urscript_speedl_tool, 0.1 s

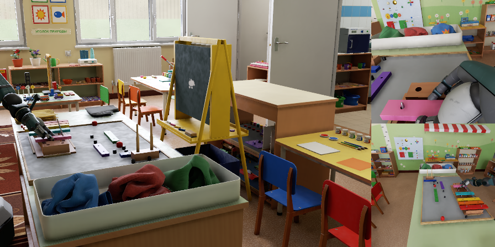R -548 464 1601, 71 69 14, 20 -1 -98, 16, tips 16 25 124, 15 68 125, 7 45 63. Base. Camera 534, 0 25 97, 100 0 0

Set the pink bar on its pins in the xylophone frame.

speedl(in_tool([0.000, 0.000, 0.000, 0.00, 0.00, 0.00]), a=5)
rq_move(203)
set_thumb([0.001, -0.024, 0.002])
set_index([0.000, 0.024, 0.002])
set_middle([0.000, 0.000, 0.000])
set_base([0.000, 0.000, 0.00])
